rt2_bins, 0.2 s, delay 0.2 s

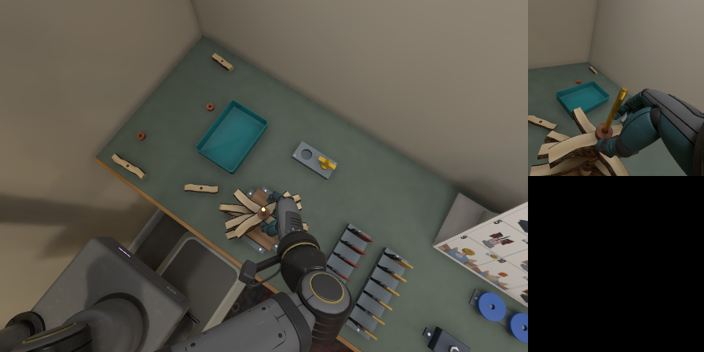R 453 -122 243, -14 40 -91, 94 34 0, 24, tips 13 14 105, 13 65 106, 6 36 62. Base. Camera 417 -138 729, 19 13 -97, 57 -82 0

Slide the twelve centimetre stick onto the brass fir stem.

0 128 125 164 128 128 128 178 128 128 128 128 128 128 128 128 128 128 128 128
